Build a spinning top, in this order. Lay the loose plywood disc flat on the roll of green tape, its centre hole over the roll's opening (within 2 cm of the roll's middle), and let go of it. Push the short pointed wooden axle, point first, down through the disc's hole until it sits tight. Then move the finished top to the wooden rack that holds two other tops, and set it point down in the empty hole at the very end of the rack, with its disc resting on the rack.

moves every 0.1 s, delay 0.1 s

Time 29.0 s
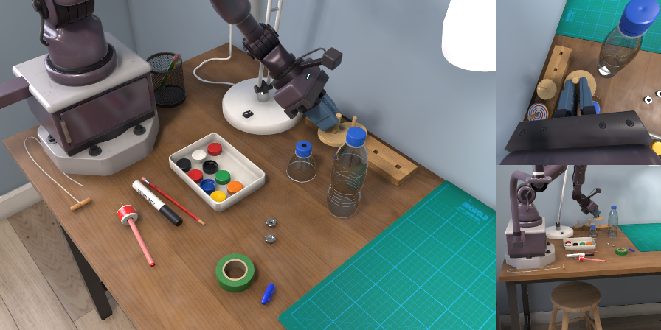C545 R543647422569567474463501407009e470556407

R540519506499486499500
R531517501499489499500
R520512498500493500500
R509506498500497500500
hold
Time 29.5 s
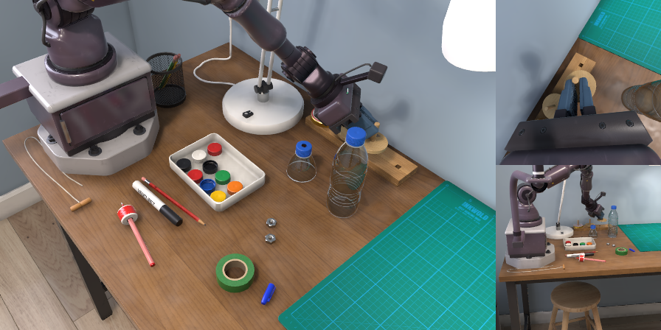C545 R557654423573567485480500402009e477566407

hold
hold
R506500498
R514502496500502499500
R522506494500504498500
R527511494500505498500
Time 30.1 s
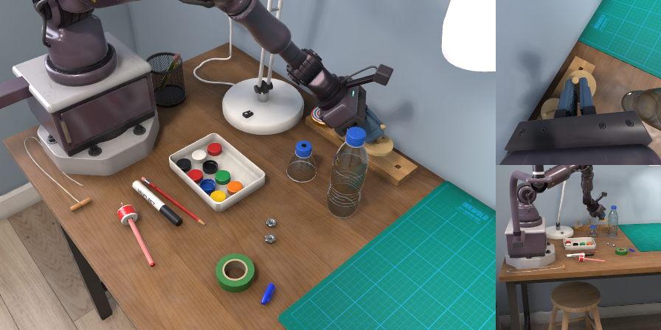C545 R562655422573566484478500402009e480569408

R524515494499506498500
R516517495499505498500
R508516498500503499500
R503513499
R501509500
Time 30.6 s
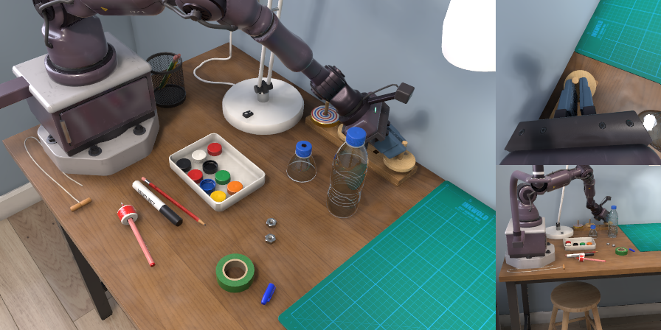C545 R571663420573564478471500404009e485580411

R500506500
hold
hold
hold
R499501500500500500519
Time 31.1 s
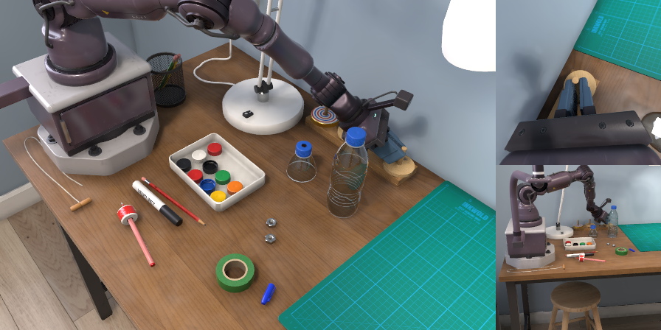C545 R571665420573564478471500404009e486581411

hold
R500500500
hold
hold
hold
R497495501500500500538
